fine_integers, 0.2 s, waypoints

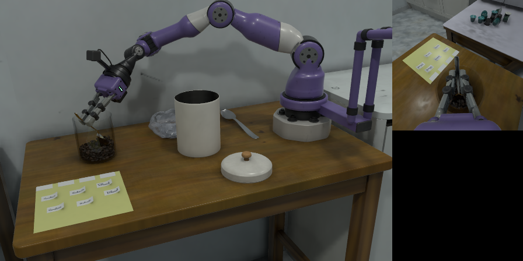R 538 -54 105, 67 49 -56, 61 -79 4, 7. Camera 566 821 419, -29 -87 -39, -94 33 -4
53753,-5391,10470,-24152,-8460,-13091,705

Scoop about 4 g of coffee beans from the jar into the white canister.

53811,-4992,11356,-24565,-9632,-12022,6
